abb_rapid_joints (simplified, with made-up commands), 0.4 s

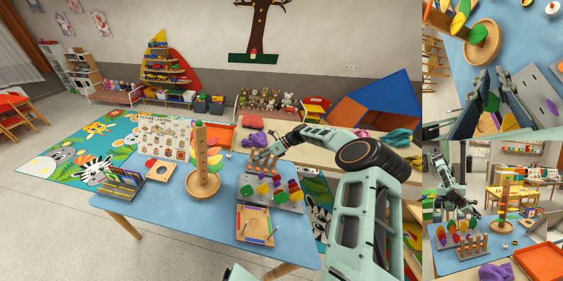R joints 6 66 29 61 17 76 -78, 560 263 203, -39 61 -69, 88 4 -47, 14. Torso joints 388. Base. Camera -8 179 794, 65 40 -64, 52 -85 0
MoveAbsJ [5.9,65.7,29.0,61.0,17.1,76.2,-78.0], v10, fine, tool0;
g_MoveTo 14.0;
Set_torso [387.5];
Set_base [0.0,0.0,0.0];

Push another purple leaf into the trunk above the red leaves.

MoveAbsJ [7.4,65.4,27.6,62.9,9.7,68.9,-91.7], v200, fine, tool0;
